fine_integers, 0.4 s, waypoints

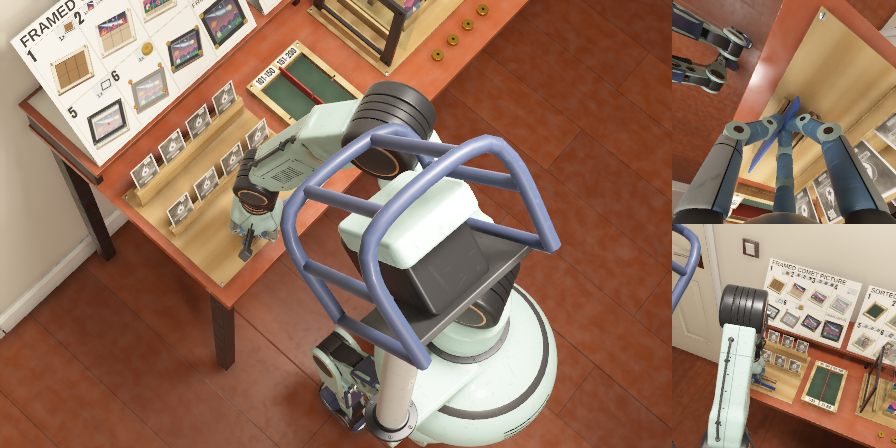R 317 169 40, 1 0 -100, 99 16 1, 1, tips 0 -9 147, 6 5 146, -6 5 145. Base. Camera -124 543 1675, 20 -29 -94, -63 -77 10
31671,16916,4019,20282,23941,129,76,0,-866,14655,627,539,14568,-626,532,14540,0,0,0

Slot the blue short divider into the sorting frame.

31614,16881,5704,20276,23949,117,333,0,710,13747,-1024,-633,13376,916,-582,13350,-6,17,-1
